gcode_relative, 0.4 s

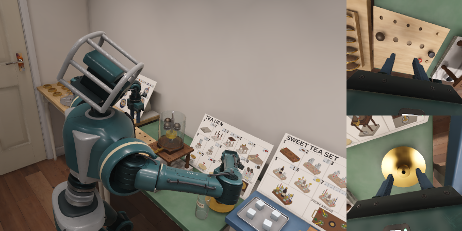R 524 -193 56, 1 0 -100, 21 -98 0, 60. L 359 443 175, -1 0 -100, 21 -98 0, 47. Base. Camera -192 -808 907, 49 74 -45, 85 -52 7

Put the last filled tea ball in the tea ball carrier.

T2 G91 G1 X-6.6 Y72.5 Z-62.0
